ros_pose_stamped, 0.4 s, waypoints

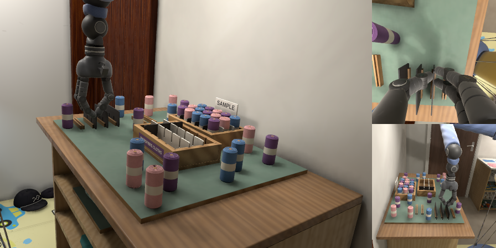R 487 119 73, -1 0 -100, -95 -32 1, 1, tips 0 -13 177, 15 10 179, -15 10 178. Base. Camera 479 -918 339, 29 92 -28, 96 -28 8
pose: {position: {x: 0.4873, y: 0.1188, z: 0.0728}, orientation: {x: 0.812, y: -0.584, z: -0.002, w: 0.004}}
gripper: {position: 0.0006}
thumb: {thumb_x: 0.0000, thumb_y: -0.0130, thumb_z: 0.1773}
index: {index_x: 0.0152, index_y: 0.0100, index_z: 0.1787}
middle: {middle_x: -0.0152, middle_y: 0.0103, middle_z: 0.1784}
base: {forward: 0.0000, left: 0.0000, turn_left: 0.000}

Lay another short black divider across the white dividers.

pose: {position: {x: 0.4879, y: 0.1187, z: 0.0769}, orientation: {x: 0.812, y: -0.583, z: -0.002, w: 0.004}}
gripper: {position: 0.0000}
thumb: {thumb_x: 0.0000, thumb_y: 0.0081, thumb_z: 0.1662}
index: {index_x: 0.0152, index_y: -0.0050, index_z: 0.1712}
middle: {middle_x: -0.0152, middle_y: -0.0045, middle_z: 0.1716}
base: {forward: 0.0001, left: 0.0004, turn_left: 0.000}
